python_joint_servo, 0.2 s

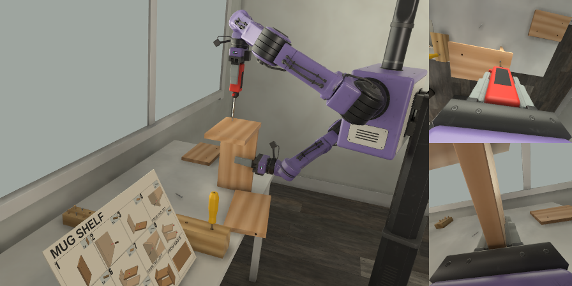R joints 34 13 92 81 -84 72 89, 527 74 905, 96 27 1, 27 -96 1, 22. L joints 117 19 77 68 75 118 22, 567 88 1228, 1 -1 -100, 26 -97 1, 46. Torso joints 845. Base. Camera -151 1261 1458, 53 -78 -34, -81 -58 7
right.servo_j([0.592, 0.222, 1.611, 1.408, -1.469, 1.253, 1.562])
right.gripper.move(0.022)
left.servo_j([2.050, 0.337, 1.344, 1.190, 1.312, 2.066, 0.391])
left.gripper.move(0.046)
torso.move(0.845)
base.move(0.000, 0.000, 0.000)

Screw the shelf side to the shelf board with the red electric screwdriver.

right.servo_j([0.597, 0.228, 1.614, 1.419, -1.451, 1.237, 1.564])
right.gripper.move(0.000)
left.servo_j([2.028, 0.342, 1.341, 1.200, 1.309, 2.043, 0.394])
left.gripper.move(0.036)
